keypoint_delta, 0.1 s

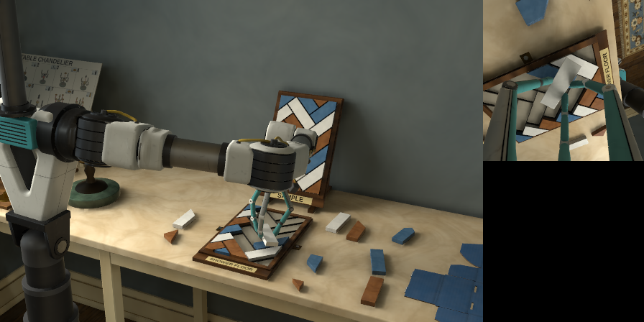R 67 857 1533, -13 99 -5, -97 -14 -22, 34, tips 0 -31 200, 14 12 197, -15 12 197. Base. Camera 916, 0 38 92, 100 0 0

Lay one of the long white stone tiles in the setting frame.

R448505507476498499507499497t500517496i497488497m502489498 B500500500
